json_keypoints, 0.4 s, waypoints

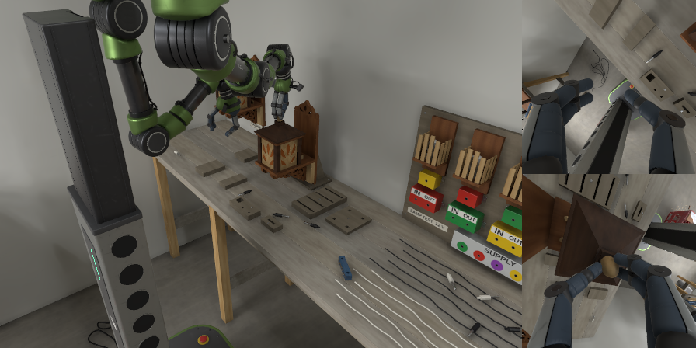R 629 201 1146, -23 -12 -97, -86 -45 26, 15, tips 0 -17 145, 12 15 146, -12 16 147. L 409 290 1115, -18 33 -93, 56 -74 -37, 44, tips 0 31 145, 12 -30 146, -12 -30 146. Base. Camera -275 -934 1711, 50 71 -50, 81 -59 -3
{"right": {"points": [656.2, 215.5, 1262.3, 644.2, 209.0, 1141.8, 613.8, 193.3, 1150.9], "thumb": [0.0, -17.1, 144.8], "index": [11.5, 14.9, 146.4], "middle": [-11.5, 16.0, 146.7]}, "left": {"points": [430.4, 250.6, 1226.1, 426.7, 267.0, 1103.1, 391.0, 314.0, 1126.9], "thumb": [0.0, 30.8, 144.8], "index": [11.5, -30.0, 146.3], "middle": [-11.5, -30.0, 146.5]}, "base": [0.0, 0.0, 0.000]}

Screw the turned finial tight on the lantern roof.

{"right": {"points": [660.2, 198.6, 1261.9, 639.1, 198.9, 1143.4, 619.5, 199.5, 1148.6], "thumb": [0.0, -7.1, 141.3], "index": [11.5, 7.0, 143.5], "middle": [-11.5, 5.9, 143.4]}, "left": {"points": [430.3, 250.2, 1226.1, 426.6, 266.9, 1103.2, 391.0, 313.6, 1126.9], "thumb": [0.0, 30.1, 144.8], "index": [11.5, -30.2, 146.2], "middle": [-11.5, -30.3, 146.4]}, "base": [0.0, -0.2, 0.000]}
